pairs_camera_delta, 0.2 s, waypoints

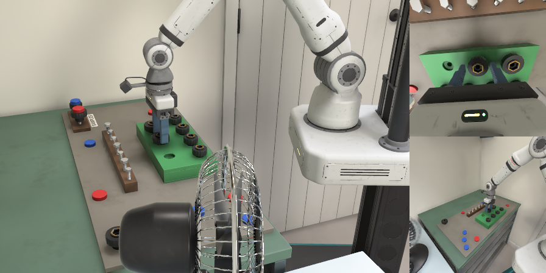R -120 -8 1304, -1 90 44, -36 -42 83, 58. Camera 658, 1 -89 -45

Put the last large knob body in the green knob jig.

position x=-3 y=-10 z=-29 rotation rx=+0.0 ry=+0.0 rz=+0.1 grip=+4
